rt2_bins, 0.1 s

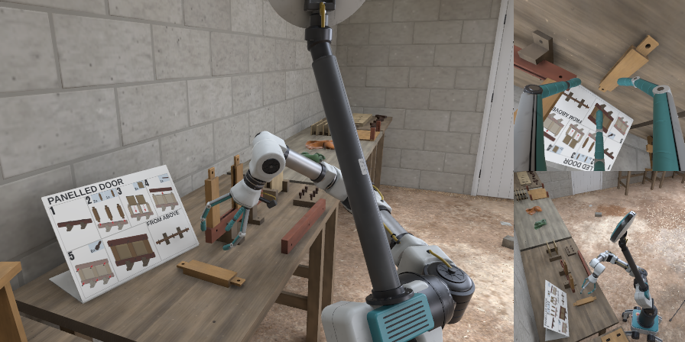R 670 115 942, 43 32 -84, -56 83 2, 83, tips 0 -48 200, 41 24 200, -42 24 200. Base. Camera -296 533 1439, 84 -47 -28, -49 -87 0

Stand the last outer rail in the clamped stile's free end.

0 126 133 122 120 140 127 134 128 128 128 128 128 128 128 128 128 128 128 128
